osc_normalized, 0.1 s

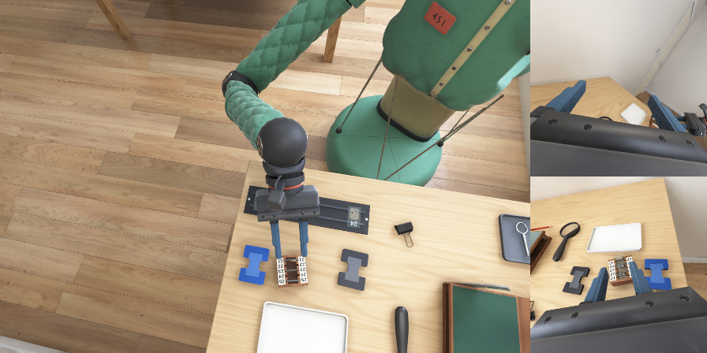R 752 59 84, 54 62 -57, 75 -66 0, 38. L 690 459 247, 93 -35 -7, -34 -92 18, 110. Camera 807 92 675, -20 -28 -94, -70 72 -6

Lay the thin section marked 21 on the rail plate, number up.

[-0.001, 0.002, -0.021, 0.000, 0.000, 0.000, 0.31, 0.000, 0.000, 0.000, 0.000, 0.000, 0.000, -1.00]
